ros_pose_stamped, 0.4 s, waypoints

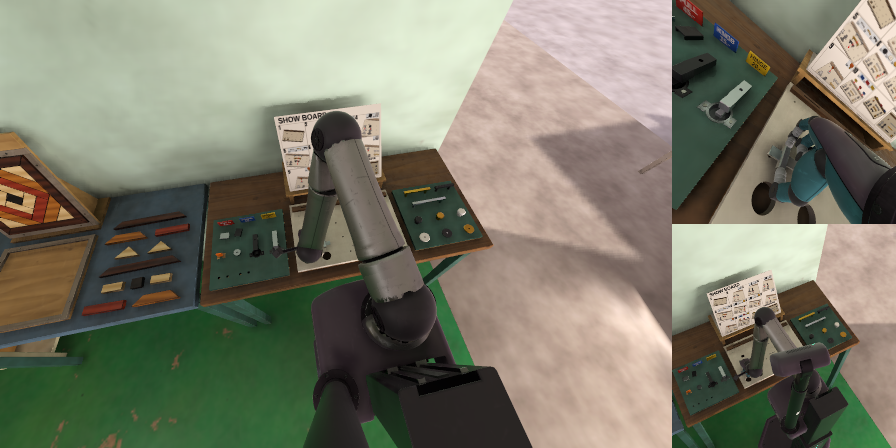R 406 180 904, -1 1 -100, 100 0 -1, 19, tips 17 23 107, 18 69 107, 6 45 63, -10 42 56, -22 41 51. Base. Head -12 60. Camera 8 141 1752, 49 -10 -87, -20 -98 0
pose: {position: {x: 0.4061, y: 0.1798, z: 0.9036}, orientation: {x: -0.708, y: -0.706, z: -0.001, w: 0.005}}
gripper: {position: 0.0191}
thumb: {thumb_x: 0.0170, thumb_y: 0.0229, thumb_z: 0.1066}
index: {index_x: 0.0176, index_y: 0.0693, index_z: 0.1073}
middle: {middle_x: 0.0060, middle_y: 0.0448, middle_z: 0.0627}
ring: {ring_x: -0.0100, ring_y: 0.0423, ring_z: 0.0560}
little: {little_x: -0.0219, little_y: 0.0415, little_z: 0.0506}
base: {forward: 0.0000, left: 0.0000, turn_left: 0.000}
head: {pan: -0.201, tilt: 1.049}

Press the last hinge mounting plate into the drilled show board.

pose: {position: {x: 0.4067, y: 0.1800, z: 0.8966}, orientation: {x: -0.708, y: -0.706, z: -0.001, w: 0.006}}
gripper: {position: 0.0042}
thumb: {thumb_x: 0.0175, thumb_y: 0.0332, thumb_z: 0.1030}
index: {index_x: 0.0193, index_y: 0.0581, index_z: 0.1028}
middle: {middle_x: 0.0060, middle_y: 0.0448, middle_z: 0.0626}
ring: {ring_x: -0.0105, ring_y: 0.0418, ring_z: 0.0566}
little: {little_x: -0.0216, little_y: 0.0415, little_z: 0.0505}
